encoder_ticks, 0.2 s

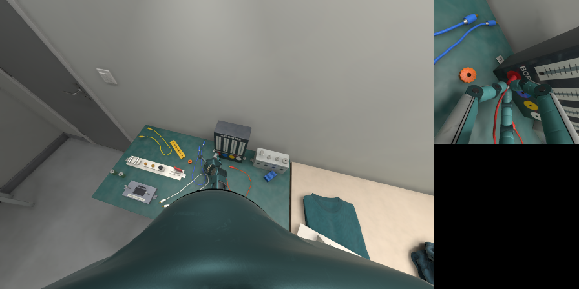R joints 7 1 77 37 -46 38, 545 -35 859, 77 -29 -57, -3 -91 41, 4, tips 0 -9 152, 14 8 150, -6 3 152. Torso joints 813. Base. Camera 95 -4 1695, 55 -4 -83, -7 -100 0
2123,2059,2928,2469,1523,2484,4,0,-9,152,14,8,150,-6,3,152,813,0,0,2048

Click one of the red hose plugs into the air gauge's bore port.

2126,2078,2903,2469,1517,2485,24,0,15,135,-16,-9,128,23,-14,125,812,0,0,2048
